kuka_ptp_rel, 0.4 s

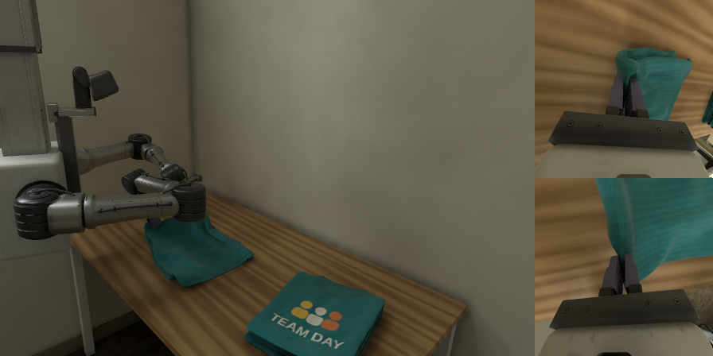R joints 88 6 -93 123 71 -98 97, 349 58 127, 32 -3 -95, 32 -94 14, 9. L joints 94 39 -102 119 60 -71 -70, 517 117 126, 47 -11 -88, 31 -91 28, 8. Torso joints 210. Base. Camera 204 -1237 690, 40 87 -29, 91 -41 3

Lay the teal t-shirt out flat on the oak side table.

R: PTP_REL {A1 -2.80, A2 -6.55, A3 -3.15, A4 -5.17, A5 -2.57, A6 -0.13, A7 1.90}
R: GRIP(8.5)
L: PTP_REL {A1 -3.04, A2 5.66, A3 -1.93, A4 2.82, A5 -4.17, A6 3.20, A7 -1.16}
L: GRIP(8.0)
